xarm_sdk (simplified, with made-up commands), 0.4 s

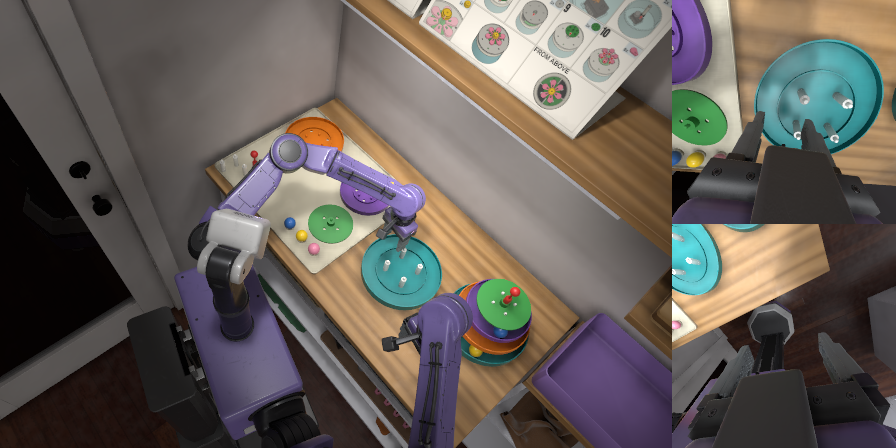R 371 -207 366, 0 0 -100, 0 -100 0, 94. L 577 172 109, 1 0 -100, 17 -99 0, 54. Base. Camera 5 -383 1367, 29 45 -84, 90 -43 8
right.set_servo_cartesian([370.8, -207.4, 365.6, -179.9, 0.0, 0.0])
right.set_gripper_position(850)
left.set_servo_cartesian([577.4, 171.8, 108.8, 179.9, -0.8, 9.9])
left.set_gripper_position(485)
base.move(0.0, 0.0, 0.0)

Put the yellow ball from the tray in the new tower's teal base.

right.set_servo_cartesian([370.4, -206.4, 365.8, -179.9, 0.0, 0.0])
left.set_servo_cartesian([483.4, 238.9, 113.9, 180.1, -0.1, -6.8])
